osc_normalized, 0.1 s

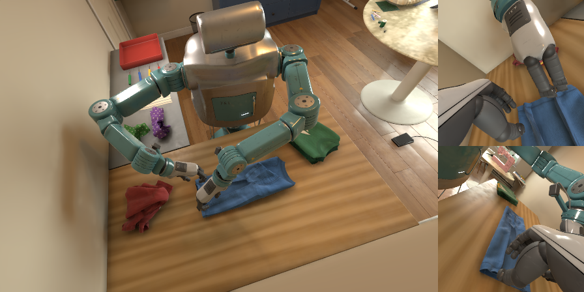R 504 -200 79, 1 5 -100, 7 100 5, 33, tips 15 23 124, 21 71 125, 4 71 125. L 597 -139 81, 0 1 -100, -51 86 1, 33, tips 15 -23 124, 21 -71 126, 4 -71 125. Base. Camera 859 -45 818, -55 -5 -83, 8 99 -12

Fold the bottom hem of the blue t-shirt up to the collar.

[-0.008, 0.013, -0.033, 0.001, -0.001, 0.079, 0.31, 0.000, 0.000, 0.000, 0.000, 0.000, 0.000, 0.000, 0.000, 0.000, 0.020, -0.043, -0.035, 0.018, 0.006, -0.100, 0.31, 0.000, 0.000, 0.000, 0.000, 0.000, 0.000, 0.000, 0.000, 0.000, 0.000, 0.000, 0.000]
